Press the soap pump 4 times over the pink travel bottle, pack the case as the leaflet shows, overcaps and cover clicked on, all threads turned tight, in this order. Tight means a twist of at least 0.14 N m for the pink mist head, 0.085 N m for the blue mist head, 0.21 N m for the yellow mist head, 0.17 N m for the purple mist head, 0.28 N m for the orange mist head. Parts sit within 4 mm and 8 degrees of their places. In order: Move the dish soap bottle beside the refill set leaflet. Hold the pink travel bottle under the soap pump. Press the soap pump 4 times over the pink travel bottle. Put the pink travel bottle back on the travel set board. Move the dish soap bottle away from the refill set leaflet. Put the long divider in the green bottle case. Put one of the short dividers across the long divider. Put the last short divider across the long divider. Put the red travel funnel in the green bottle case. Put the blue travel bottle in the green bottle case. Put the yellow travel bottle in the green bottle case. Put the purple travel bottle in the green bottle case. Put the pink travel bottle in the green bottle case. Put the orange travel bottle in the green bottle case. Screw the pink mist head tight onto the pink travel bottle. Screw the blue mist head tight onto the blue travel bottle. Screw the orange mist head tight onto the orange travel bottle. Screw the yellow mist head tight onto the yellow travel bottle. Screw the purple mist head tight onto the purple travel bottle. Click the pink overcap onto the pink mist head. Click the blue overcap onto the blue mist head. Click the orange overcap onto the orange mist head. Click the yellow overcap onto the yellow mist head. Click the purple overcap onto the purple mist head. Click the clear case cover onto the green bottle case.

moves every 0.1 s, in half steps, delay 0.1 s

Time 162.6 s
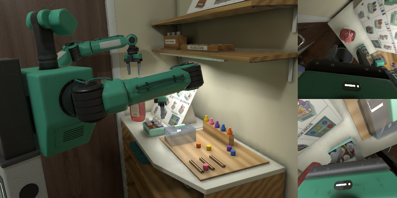C514 R518610575499600500506501400040e539540484 L472558640500600500590500457064e381514621

R615490470500460500500
R613490470500460500500e514502468
R614490468500456498500
R613488470500452498500
R613490470500450500500
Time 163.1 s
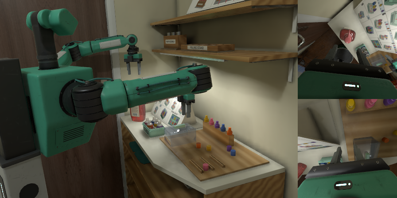C514 R550608567499600500546501411040e543541474 L472558640500600500590500457064e381514621

R611490469500452498500
R601492471500458498500
R584492476500466498500
R560492484500474498500
R536494490500484498500
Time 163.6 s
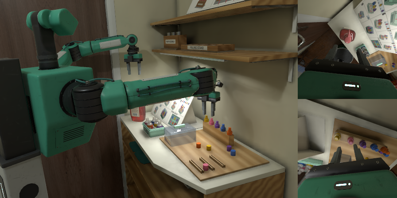C514 R576606561500600500575500433040e544543472 L472558640500600500590500457064e381514621

R515496495500492498500
R503498496
R498498498500500500500
hold
hold
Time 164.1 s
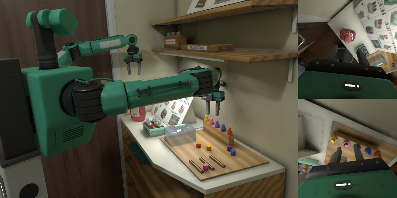C514 R578606560500600500577500436040e544543473 L472558640500600500590500457064e381514621

hold
hold
hold
hold
R498498500
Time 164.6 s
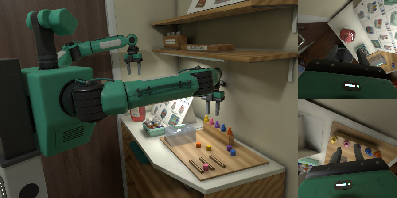C514 R578606560500600500577500436040e544543473 L472558640500600500590500457064e381514621

R496498501
R496498499
hold
hold
R494514497
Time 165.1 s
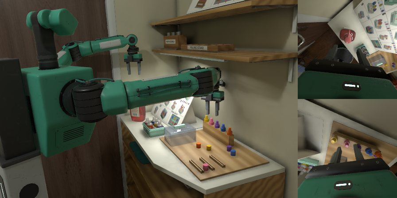C514 R578606561500600500577500436040e544543473 L472558640500600500590500457064e381514621

R490532498
R492542499
R494544497
R496536497
R498524498
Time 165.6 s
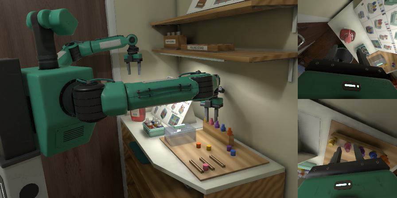C514 R577617560500600500577500436040e544548473 L472558640500600500590500457064e381514621

R498512498
hold
hold
R498496498500500500460
hold
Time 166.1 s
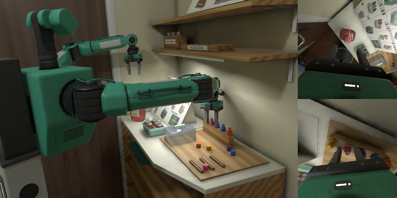C514 R577619560500600500577500436040e544549473 L472558640500600500590500457064e381514621

hold
hold
hold
hold
R496498499
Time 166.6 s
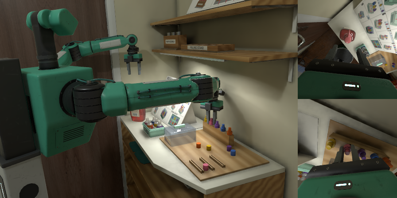C514 R577618560500600500577500436024e544549473 L472558640500600500590500457064e381514621

Re497526506
Re497542506
Re495548505
Re494542509
R498500498e492544511
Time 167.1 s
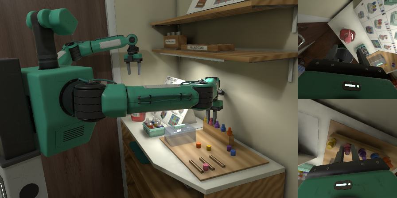C514 R576618560500600500577501436024e544558472 L472558640500600500590500457064e381514621

Re490544510
Re490542512
Re490530510
hold
hold
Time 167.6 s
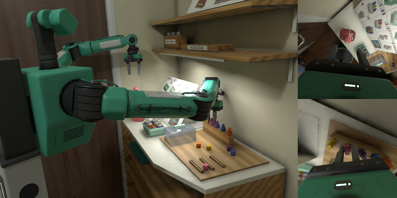C514 R577618560500600500577500436024e542567473 L472558640500600500590500457064e381514621

hold
R498478498
R498454498
R498426498
R492412501500498500500
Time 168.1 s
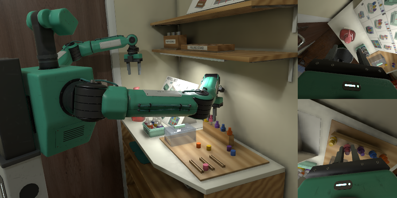C514 R577610560500600500577500436024e543562472 L472558640500600500590500457064e381514621

R452430516500488500500
R411462533498476500500
R389484539498472500500
R383490542500472502500
R381494540500470502500
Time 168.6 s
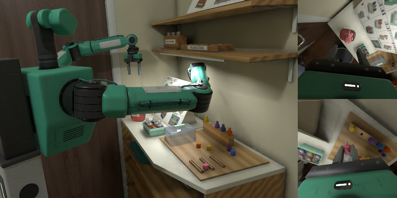C514 R554599569500600500588500453024e542559477 L472558640500600500590500457064e381514621

R383494540500470500500e483496540
R383494542500470500500e480490545
R383492542500470502500e474494552
R383494540500470502500
R383494540500470502500
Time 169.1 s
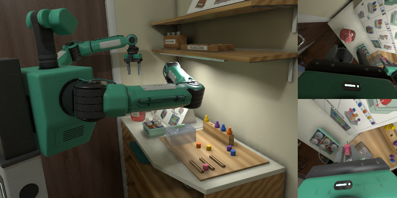C514 R522598580500600500598500480024e536558489 L472558640500600500590500457064e381514621

R383494540500470500500
R385492538502470500500e460486562
R396492534502472502500e461474558
R413494529500478502500e463480550
R442504520500486500500
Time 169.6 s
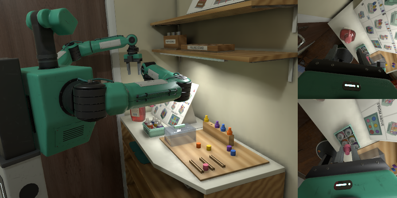C514 R492597591500600499600500506024e526553504 L472558640500600500590500457064e381514621

R468514508502492500500
R488510500
hold
R500498498500500500500
R500498498
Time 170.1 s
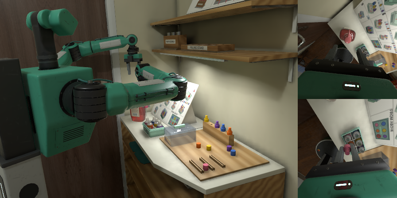C514 R488599592500600500600500510024e524555506 L472558640500600500590500457064e381514621

hold
hold
hold
hold
hold
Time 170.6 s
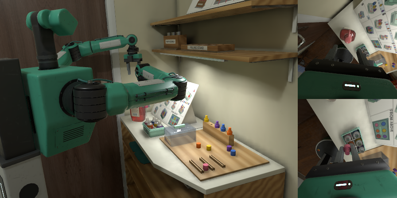C514 R488599592500600500600500510024e524555506 L472558640500600500590500457064e381514621

R501498496
hold
hold
R501498496
hold
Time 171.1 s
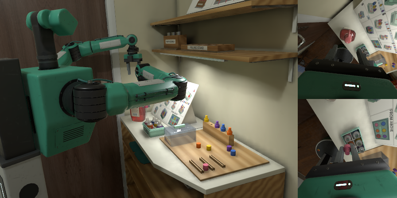C514 R488599592500600500600500510024e524555506 L472558640500600500590500457064e381514621

R501500496
R503514496
R503528496
R503542496
R501548496
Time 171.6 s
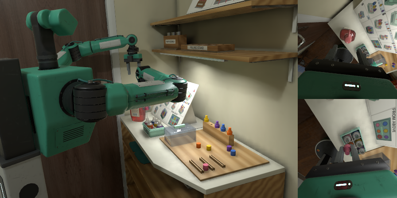C514 R489605592500600499600500510024e524558506 L472558640500600500590500457064e381514621

R499542496
R498530498
R500524498
R500518498
R501510496
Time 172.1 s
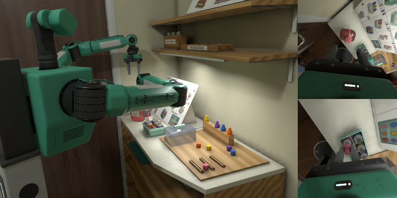C514 R489614592500600500600500510024e524562505 L472558640500600500590500457064e381514621

hold
hold
hold
hold
hold
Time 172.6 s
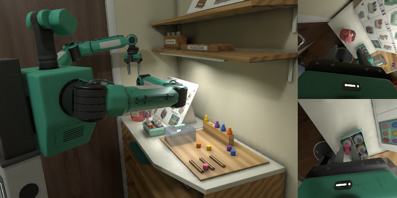C514 R489614592500600500600500510024e524562505 L472558640500600500590500457064e381514621

hold
R498498498
R496500499
R498506500
R500510498
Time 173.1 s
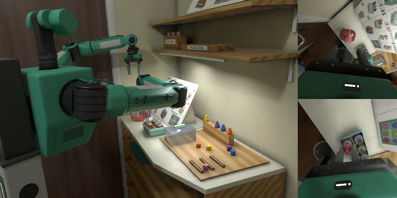C514 R489615592500600500600500510024e524563505 L472558640500600500590500457064e381514621

R501514496
R501520496
R500520498
R500520498
hold
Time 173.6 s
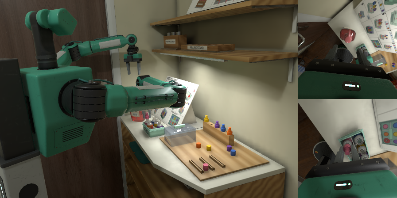C514 R489616592501600500600500510024e523563506 L472558640500600500590500457064e381514621

hold
hold
hold
hold
hold
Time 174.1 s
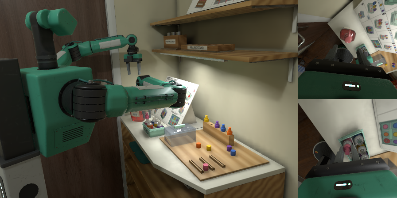C514 R489616592501600500600500510024e523563506 L472558640500600500590500457064e381514621

R498504498
R498492500
R498488500
hold
hold
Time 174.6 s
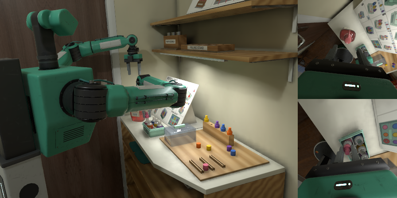C514 R488614593500600500600500510024e523562506 L472558640500600500590500457064e381514621

hold
hold
hold
hold
hold
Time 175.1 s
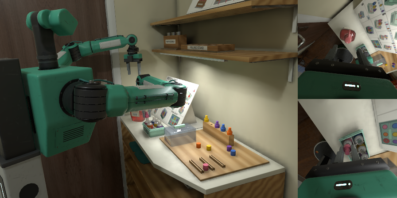C514 R488614593500600500600500510024e523562506 L472558640500600500590500457064e381514621

hold
hold
hold
hold
hold
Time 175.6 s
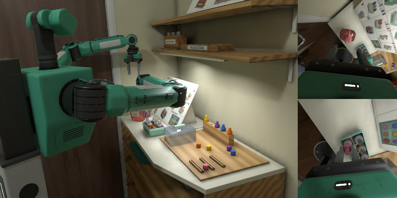C514 R488614593500600500600500510024e523562506 L472558640500600500590500457064e381514621

hold
hold
hold
hold
hold
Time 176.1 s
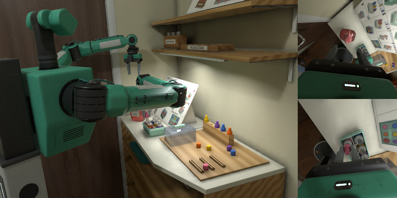C514 R488614593500600500600500510024e523562506 L472558640500600500590500457064e381514621

hold
hold
hold
hold
hold
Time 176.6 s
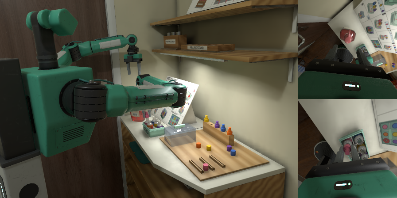C514 R488614593500600500600500510024e523562506 L472558640500600500590500457064e381514621

hold
hold
hold
hold
hold
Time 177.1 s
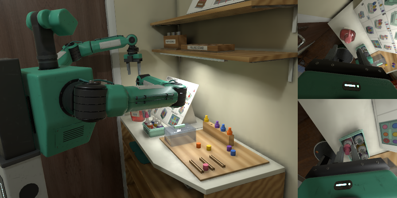C514 R488614593500600500600500510024e523562506 L472558640500600500590500457064e381514621

hold
R501500494
R503502494
R503506494
R501510496
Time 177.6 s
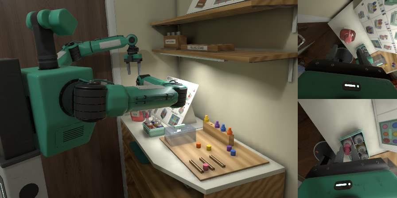C514 R489615592500600500600500510024e524563505 L472558640500600500590500457064e381514621

R498514498
R498516498
R500510498
R501504496
hold
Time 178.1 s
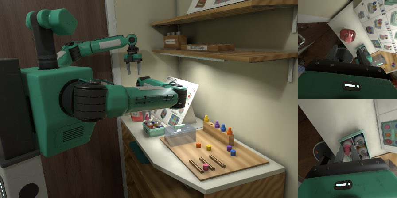C514 R489618592500600500600500510024e524564505 L472558640500600500590500457064e381514621

R501504496500500500500
hold
hold
hold
hold
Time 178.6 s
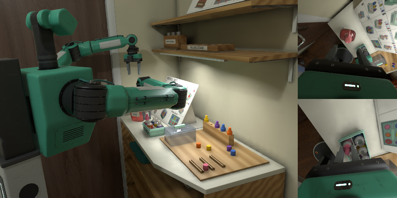C514 R489618592500600500600500510024e524564505 L472558640500600500590500457064e381514621

R501508496500548500500
R503510496500596498500
R503512496500612498500e494522501
R501512496500614500500e491528503
R501510496500614500500
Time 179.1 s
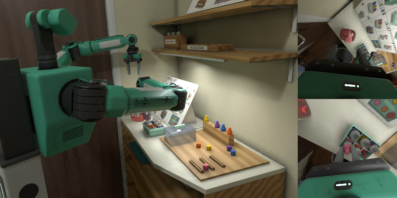C514 R489618592500600501577500437024e523567505 L472558640500600500590500457064e381514621

R501510496500614500500
R500510498500614500500
R500510498500614500500
R501510496500614500500
R501512496500614500500e490532498
